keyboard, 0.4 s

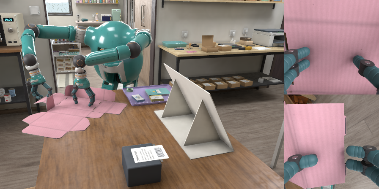R -575 541 1245, 24 97 -8, -93 26 26, 42, tips 0 -30 129, 12 29 131, -12 29 131. L -320 526 1155, 0 100 -1, -97 1 25, 72, tips 0 45 145, 12 -44 146, -12 -45 146. Base. Camera 545, 1 38 93, 100 -2 0

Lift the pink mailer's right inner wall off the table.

R> d9 s2 L> z5 middle 0 1 1
